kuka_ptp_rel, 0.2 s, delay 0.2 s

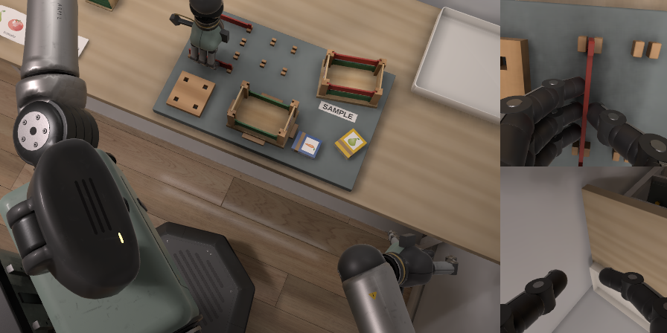R joints 127 45 -128 133 -74 -40 41, 574 -283 236, 76 -22 -62, -37 63 -68, 27, tips 0 -23 145, 23 102 129, 0 21 146, -23 102 129. L joints 113 66 -132 103 -70 10 -20, 447 423 53, -9 -6 -99, 81 58 -10, 0, tips 0 11 145, 23 -7 147, 0 -7 147, -23 -7 147. Torso joints 728. Base. Camera 204 -191 1235, 15 25 -96, 86 -52 0

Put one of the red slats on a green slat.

R: PTP_REL {A1 -0.01, A2 0.04, A3 -0.01, A4 -0.02, A5 0.04, A6 -0.01, A7 -0.07}
R: GRIP(26.8)
L: PTP_REL {A1 2.16, A2 -0.19, A3 1.57, A4 1.14, A5 -3.03, A6 1.33, A7 1.20}
L: GRIP(0.0)
L: SET_thumb({thumb_x 0.0, thumb_y -0.9, thumb_z -0.9})
L: SET_ring({ring_x 0.0, ring_y 1.0, ring_z -0.8})
